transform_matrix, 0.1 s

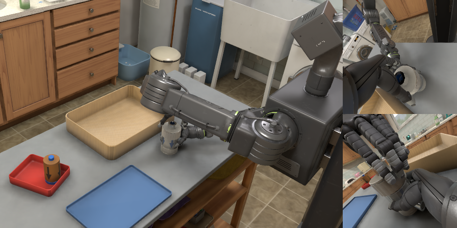R 503 26 846, 0 96 -28, 100 0 1, 57, tips 13 6 105, 18 74 105, 3 76 105, -11 76 102, -23 74 92. L 503 19 917, 8 13 -99, 54 83 15, 81, tips 13 12 103, 18 -89 104, 3 -90 105, -11 -88 102, -23 -85 87. Base. Camera -212 1010 1800, 49 -67 -56, -76 -64 11
right matrix: -0.006 1.000 0.000 0.503 0.276 0.002 0.961 0.026 0.961 0.006 -0.276 0.846; gripper: 0.057; thumb: 0.013 0.006 0.105; index: 0.018 0.074 0.105; middle: 0.003 0.076 0.105; ring: -0.011 0.076 0.102; little: -0.023 0.074 0.092
left matrix: -0.838 0.539 0.079 0.503 0.545 0.828 0.132 0.019 0.006 0.154 -0.988 0.917; gripper: 0.081; thumb: 0.013 0.012 0.103; index: 0.018 -0.089 0.104; middle: 0.003 -0.090 0.105; ring: -0.011 -0.088 0.102; little: -0.023 -0.085 0.087
base: 0.000 0.000 0.000

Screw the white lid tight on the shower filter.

right matrix: -0.001 1.000 -0.002 0.503 0.274 0.002 0.962 0.026 0.962 0.001 -0.274 0.846; gripper: 0.042; thumb: 0.014 0.044 0.096; index: 0.017 0.056 0.104; middle: 0.004 0.064 0.104; ring: -0.009 0.070 0.102; little: -0.023 0.073 0.093
left matrix: -0.997 -0.077 -0.010 0.504 -0.078 0.986 0.145 0.017 -0.001 0.145 -0.989 0.922; thumb: 0.013 0.011 0.103; ring: -0.011 -0.090 0.103; little: -0.024 -0.088 0.085
